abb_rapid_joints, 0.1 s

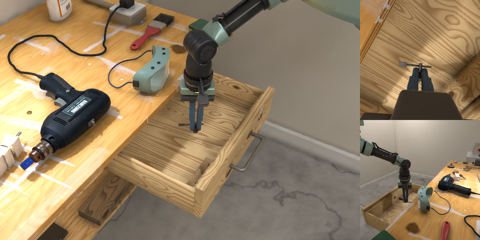R joints 46 97 -116 105 90 -63 117, 455 16 781, 0 0 -100, -85 -52 0, 5. Torso joints 519. Camera 101 709 1522, 37 -63 -68, -86 -52 2
MoveAbsJ [45.5,96.8,-116.3,105.3,89.9,-63.0,116.6], vmax, fine, tool0;
g_MoveTo 5.4;
Set_torso [518.8];

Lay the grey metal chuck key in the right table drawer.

MoveAbsJ [44.4,93.5,-119.0,103.4,86.0,-61.1,114.7], vmax, fine, tool0;
g_MoveTo 0.0;
